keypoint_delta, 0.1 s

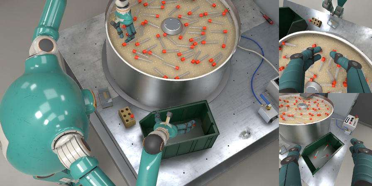R 205 1417 695, 42 57 70, 90 -15 -41, 126, tips 0 -75 146, 12 74 147, -12 74 147. L -3 1454 1132, 7 97 -25, -75 21 63, 22, tips 0 20 146, 12 -19 147, -12 -19 147. Base. Camera 2522, 4 87 50, 100 -4 0

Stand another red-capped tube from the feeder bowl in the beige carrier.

R500500500 L507526507496502553492515546t500500500m500501500
